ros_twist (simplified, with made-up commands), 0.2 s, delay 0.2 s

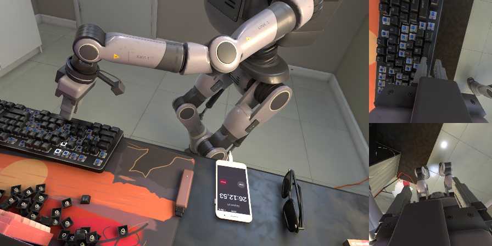R 339 3 322, 0 0 -100, 0 -100 0, 94. L 670 235 48, 33 -18 -93, -56 -83 -4, 20. Camera 635 801 485, -35 -67 -65, -92 37 12

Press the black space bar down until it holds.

right_twist: {linear: {x: 0.000, y: 0.000, z: 0.000}, angular: {x: 0.00, y: 0.00, z: 0.00}}
right_gripper: {position: 0.094}
left_twist: {linear: {x: -0.007, y: 0.002, z: -0.025}, angular: {x: 0.00, y: 0.00, z: 0.00}}
left_gripper: {position: 0.020}
